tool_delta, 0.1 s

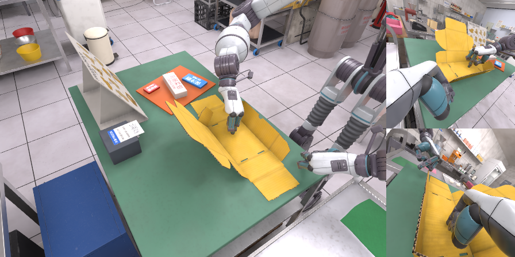R 143 710 666, -4 97 -23, 7 -23 -97, 0, tips 30 54 100, 26 58 153, 8 54 93. L 378 685 518, -12 69 71, 97 -6 23, 0, tips 30 -54 100, 26 -60 154, 9 -54 93. Base. Camera 731, -1 72 69, 100 1 0

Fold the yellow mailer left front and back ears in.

R501494520501500500501t501500500i500501500m500500500 L498499501500500499500t500500500i500501500m500500500 B500500500
